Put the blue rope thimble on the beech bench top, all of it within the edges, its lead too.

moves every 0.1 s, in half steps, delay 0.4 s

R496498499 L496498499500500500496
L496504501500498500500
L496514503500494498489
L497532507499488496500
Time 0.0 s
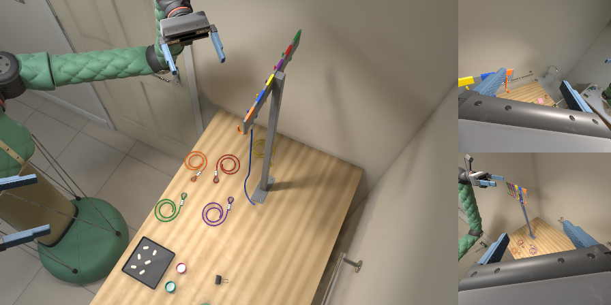C562 R408664311584536541546494412110e311742231 L480665396533525409407493464110e427760497

L500550512499482496488
L501566516499478496500
L502582518497472495487
L504592520496468493500e463576540
L504600522498466492488e459578539
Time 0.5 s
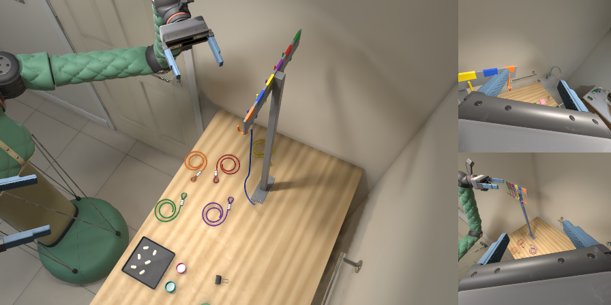C562 R408664311584536541546494412110e311742231 L480670397539524411409494459089e426763500

L506600521499466494500e460576533
L508600519497466495488
L513600516496466493500
L520596510498466492495
L536584499499468494500
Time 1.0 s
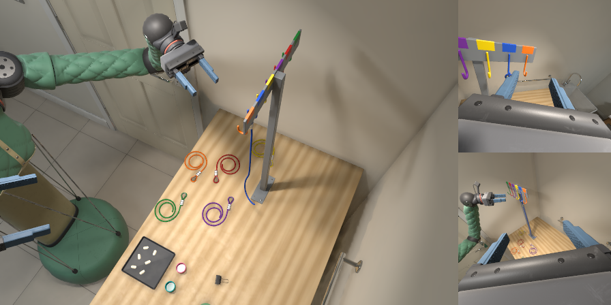C562 R408664311584536541546494412110e310742231 L482693402563520424423498436062e417779513

L554568485499472496500
L562542475499480496500
L557520470500488498500
L546506475500492498500
L529498484
